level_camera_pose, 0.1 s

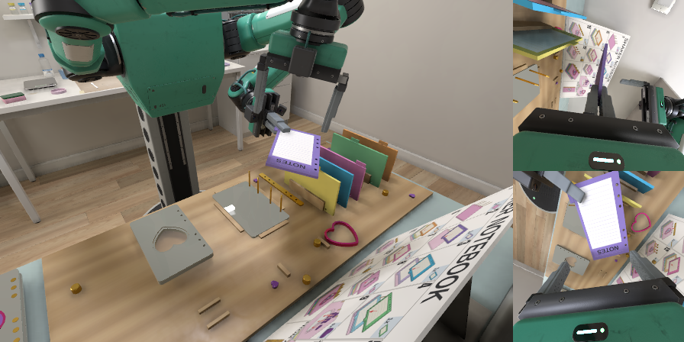R 60 175 444, -16 99 5, 94 17 -30, 110. L 60 263 565, 46 11 -88, 17 -98 -3, 4. Base. Camera 449, 0 55 84, 100 0 0
R515544361484599505594517470110 L515566391546511412517402497004 B500500500

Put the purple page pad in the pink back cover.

R519551367484599503595516474110 L515566391546510412518402497000
